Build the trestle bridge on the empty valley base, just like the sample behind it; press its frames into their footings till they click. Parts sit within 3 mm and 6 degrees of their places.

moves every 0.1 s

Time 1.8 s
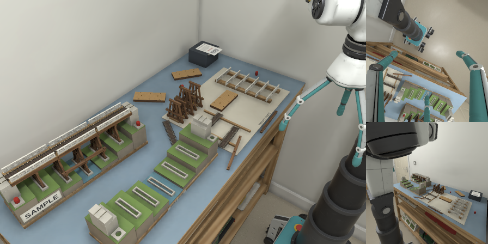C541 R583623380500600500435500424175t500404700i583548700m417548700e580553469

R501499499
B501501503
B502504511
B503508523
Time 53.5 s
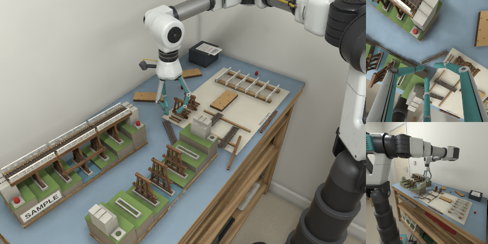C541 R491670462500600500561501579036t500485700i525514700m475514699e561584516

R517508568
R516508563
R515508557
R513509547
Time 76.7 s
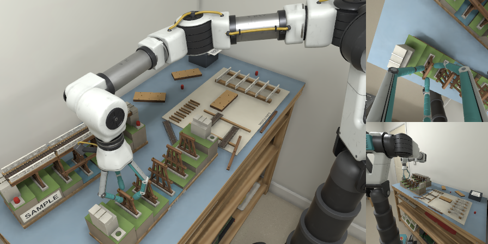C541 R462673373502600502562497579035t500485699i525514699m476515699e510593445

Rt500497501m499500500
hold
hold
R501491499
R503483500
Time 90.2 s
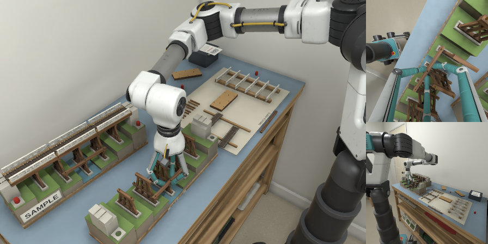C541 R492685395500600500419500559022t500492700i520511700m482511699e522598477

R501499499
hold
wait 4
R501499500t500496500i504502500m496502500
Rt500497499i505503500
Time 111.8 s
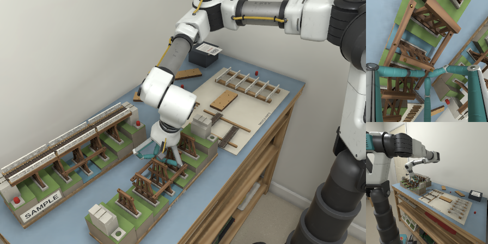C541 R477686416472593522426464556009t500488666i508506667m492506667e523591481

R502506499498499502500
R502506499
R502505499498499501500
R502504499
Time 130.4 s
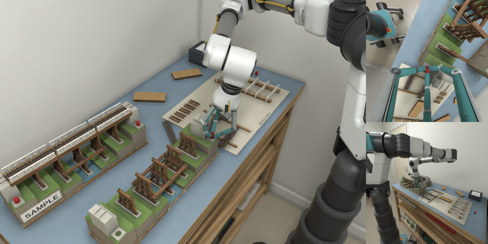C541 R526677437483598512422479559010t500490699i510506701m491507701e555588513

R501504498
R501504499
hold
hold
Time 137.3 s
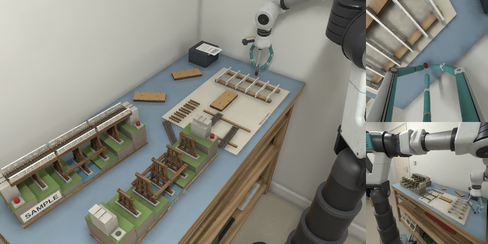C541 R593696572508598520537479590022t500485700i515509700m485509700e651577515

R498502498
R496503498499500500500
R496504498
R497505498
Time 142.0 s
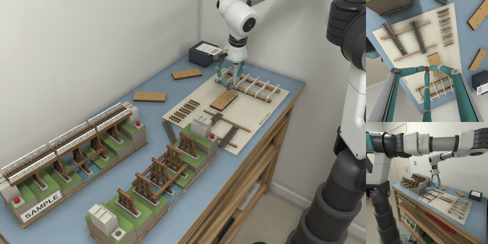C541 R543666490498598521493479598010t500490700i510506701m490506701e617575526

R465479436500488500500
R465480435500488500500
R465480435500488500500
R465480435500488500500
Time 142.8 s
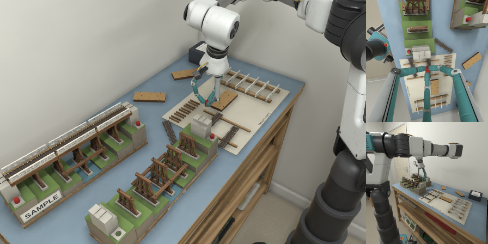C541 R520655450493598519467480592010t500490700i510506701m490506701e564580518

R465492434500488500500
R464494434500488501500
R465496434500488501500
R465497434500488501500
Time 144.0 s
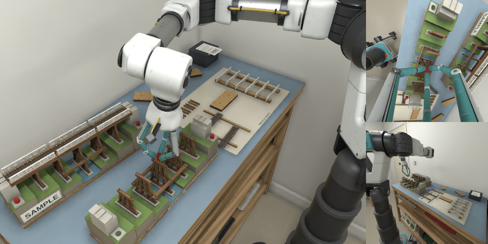C541 R483652388487598516435479573010t500490700i510506701m490506701e515580465

R465497434499488501500
R465497434499488501500
R465497435500489501500
R465499435500490501500
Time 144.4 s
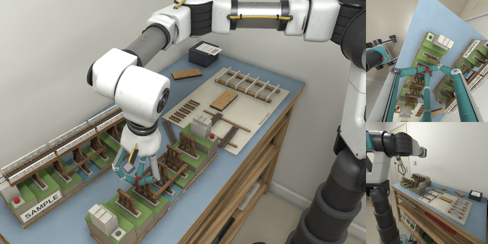C541 R471652368485598514426480564010t500490700i510506701m490506701e509579445

R466509438500492501500
R470522444499494501500
R478537460
R487546475
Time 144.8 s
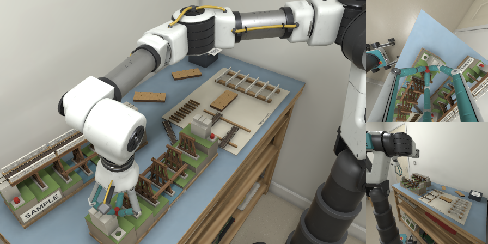C541 R462659351485598512422480560010t500490700i510506701m490506701e508582425

R495547489
R499543496
R501533499
R501523500500499501500
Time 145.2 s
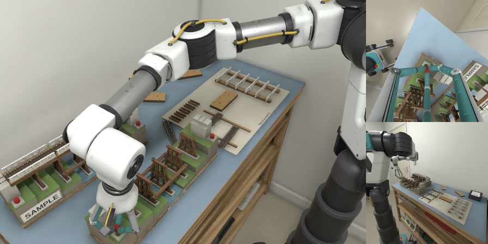C541 R461672349484598512422480559010t500490700i510506701m490506701e509589421

R501514500
hold
hold
hold
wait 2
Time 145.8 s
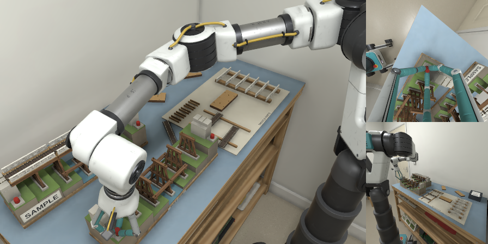C541 R461675350483598512422479559010t500490700i510506701m490506701e509591421

R502499499
R503499500
hold
R503499500
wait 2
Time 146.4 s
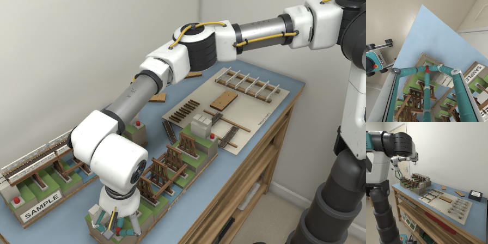C541 R461675350483598512422479559010t500490700i510506701m490506701e509591422

hold
R501500500
R499501500
R498503501
R498504501
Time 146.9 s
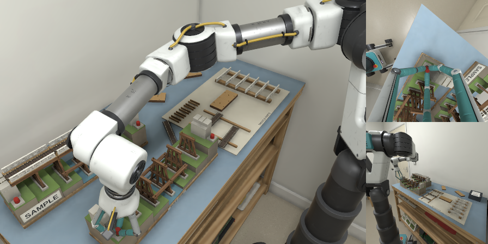C541 R461676350483598512422479559010t500490700i510506701m490506701e509591422

R500504500
R501503500
R501503499
R501503499
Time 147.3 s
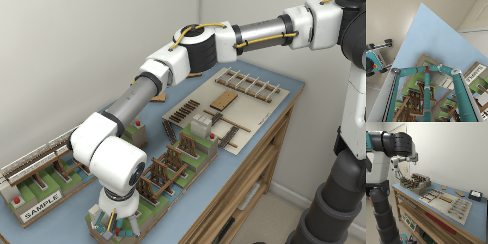C541 R460677350483598512422479559010t500490700i510506701m490506701e509592422

R501504499
R501503499
hold
hold
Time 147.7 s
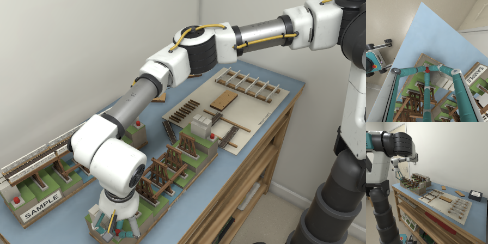C541 R460678350483598512422479559010t500490700i510506701m490506701e510592421

Rt500496499i505503500m495503500
Rt500497499i504502500m496502500
Rt500497499i504502499m496502499
Rt500495501i503501500m497502500
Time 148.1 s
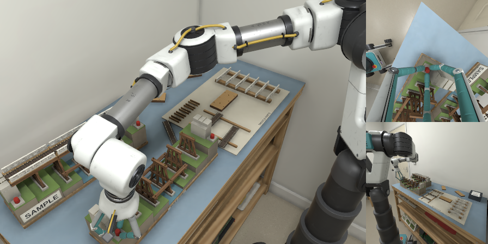C541 R460679350483598512422479559018t500486699i514508700m486508700e510592421

Rt500497501m498501500
Ri501500500m499500500
Rt500501500
Ri500500499
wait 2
R501491499
R501482499
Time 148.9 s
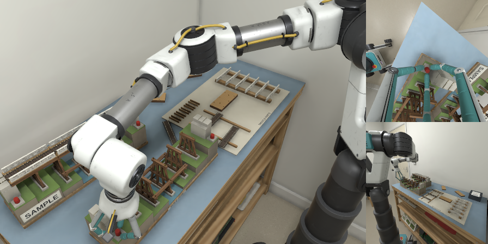C541 R460678350483598512422479559021t500484700i515509699m485508700e510592421

R502470499
R503461501
R506452508
R510449517
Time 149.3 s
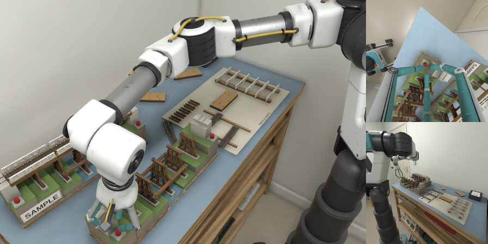C541 R461668351483598512422479559021t500484700i515509699m485508700e509587424

R518458534500500499500
R525471549
R530485560499501498500
R533494565
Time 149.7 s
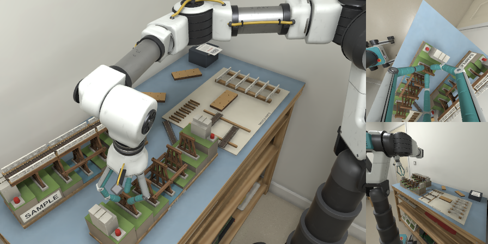C541 R467657364483598511422480559021t500484700i515509699m485508700e508581440

R534498566499501497500
R535500566499500497500
R534500566499500497500
R534500566499500497500
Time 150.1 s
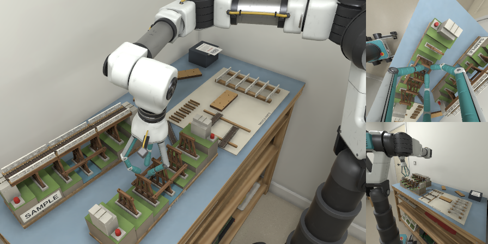C541 R477657385485598509422483559021t500484700i515509699m485508700e514581463

R534500566500500497500
R534500566500500497500
R534500566500500497500
R534500566499500497500
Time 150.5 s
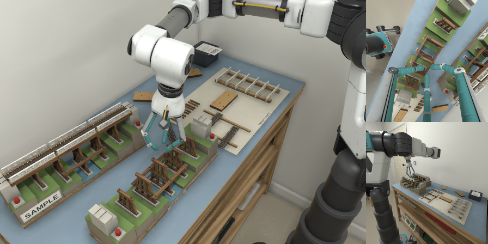C541 R488657406488599508421485560021t500484700i515509699m485508700e525582484

R534500566499501497500
R534500565499501497500
R534500565499500497500
R534500565499500497500
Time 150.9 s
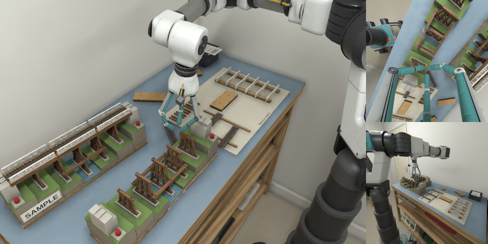C541 R499658427490599506421488560021t500484700i515509699m485508700e542581503

R534500566
R534501566499500498500
R534505565499500498500
R534510564499500497500
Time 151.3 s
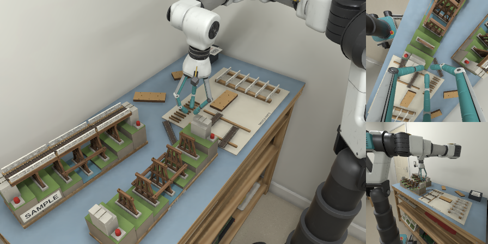C541 R509658449492600505421491560021t500484700i515509699m485508700e564580518

R533517563499500497500
R532523562499500497500
R531527561
R531529560499500498500
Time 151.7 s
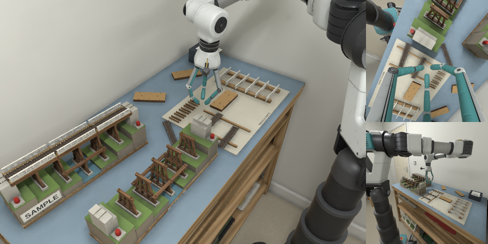C541 R519665469495600503420494560021t500484700i515509699m485508700e587578525

R531530560499501498500
R531530560499501498500e555492504
R531530560499500498500
R530530560499500498500
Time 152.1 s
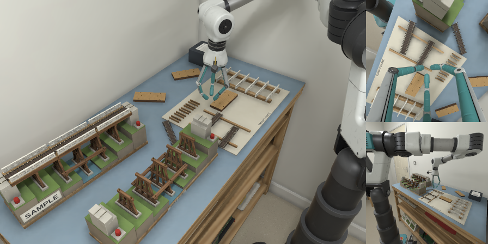C541 R529675488498600502421497561021t500484700i515509699m485508700e605575527

R531531560
R530530559499500499500
R528529555499500499500
R526527549e520496498
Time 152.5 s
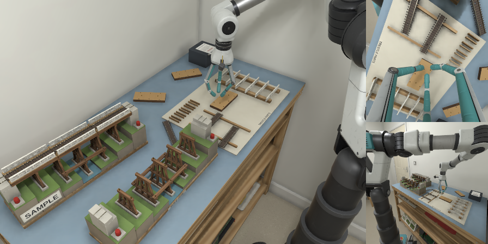C541 R538685507500600500420500561021t500484700i515509699m485508700e616572526

R521526540e511500498
R516524530e505503499
R511522518
R505517509
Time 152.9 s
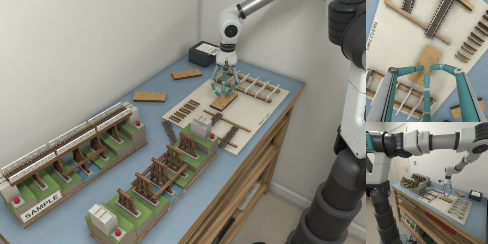C541 R544694518500600500420500561021t500484700i515509699m485508700e619572525

hold
R501506500
hold
hold
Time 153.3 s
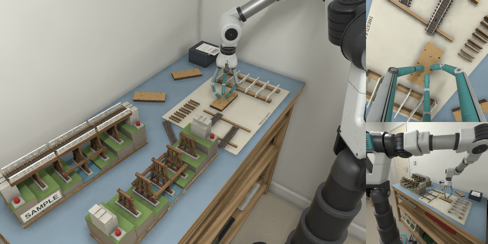C541 R545697519500600500420500561021t500484700i515509699m485508700e618572526

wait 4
R500498498
hold
hold
R500499498t500490500i510506500m490506500
R500499498t500488501i512507502m489507501
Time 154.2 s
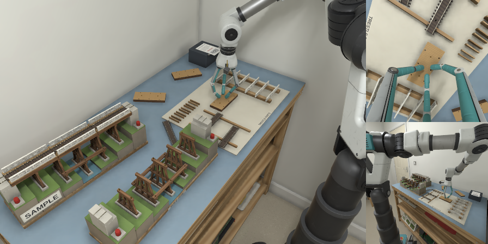C541 R545697519500600500420500561025t500482700i517510699m483510700e618572526

Rt500488501i513507502m488507501
Rt500487501i513507501m488507501
Rt500488500i511506500m488506500
Rt500488499i510506499m489506499
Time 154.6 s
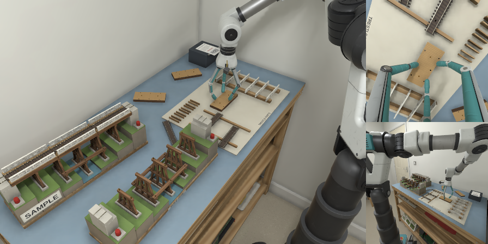C541 R544697519500600500420500561063t500464701i534519701m467519701e618572526

Rt500489499i510506499m489506499
Rt500488499i510506499m490506499
Ri507504499
hold
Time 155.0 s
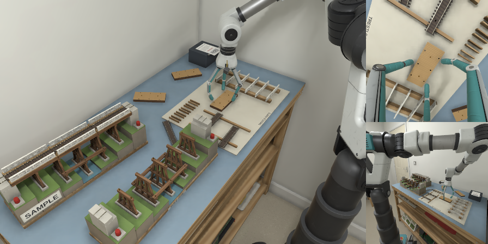C541 R544697519500600500420500561091t500450699i546526700m455526700e618572526

hold
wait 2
R500501499
R499503499
R498505499
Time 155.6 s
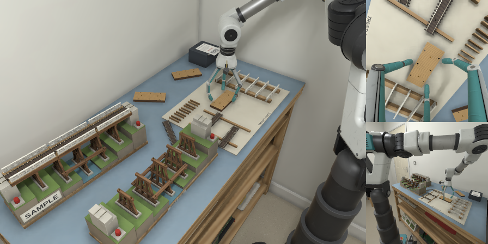C541 R544697519500600500420500561093t500449699i547527700m454526700e617573526

R499506499
R500506499
R501507499
R501507499
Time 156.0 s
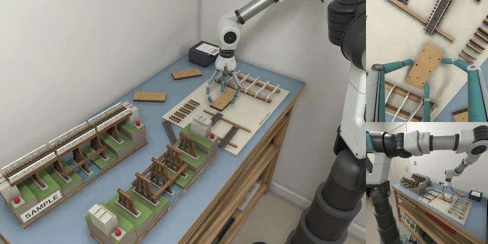C541 R544700519500600500420500561093t500449699i547527700m454526700e616573526

R500507498
R500504498
hold
hold
hold
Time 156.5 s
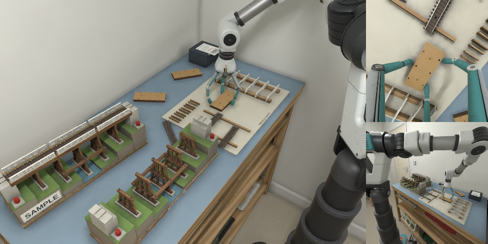C541 R544702519500600500420500561093t500449699i547527700m454526700e614574526

Rt500509500i492496500m508496500
hold
Rt500508500
Rt500508500i497498500m503498500
Ri496496499m503496499
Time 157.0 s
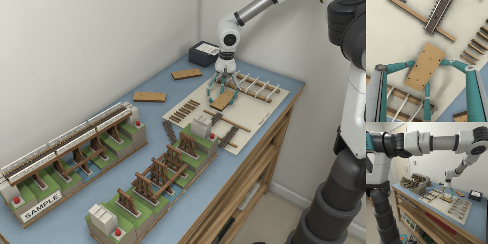C541 R544702519500600500420500561078t500457700i540525700m461524700e614574526

Rt500507499i495494499m504495499
Ri495492499m503493499
Rt500507499i495491499m503492499
Ri496491500m503491500
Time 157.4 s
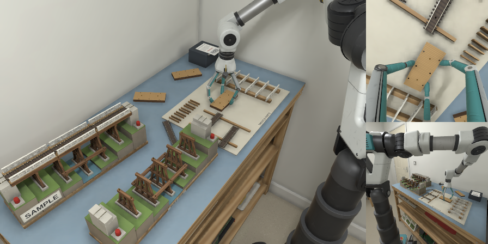C541 R544702519500600500420500561076t500456700i538523699m461522699e614574526

Ri497491500
hold
hold
R501493499
R500487498
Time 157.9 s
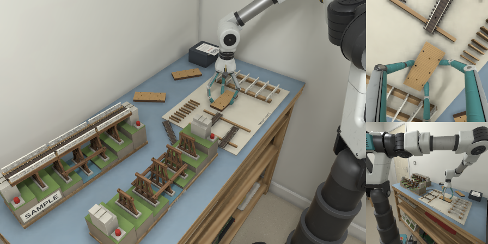C541 R544701519500600500420500561076t500455700i538521700m461521700e614574526

R497478493
R493471485
R487466474
R481463464
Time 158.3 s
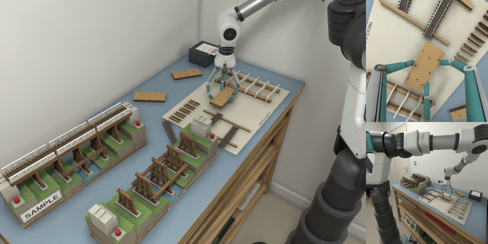C541 R542694515500600500420500561076t500455700i538521700m461521700e616572526

R475460455
R471459449e479509502
R469457445
R469457444
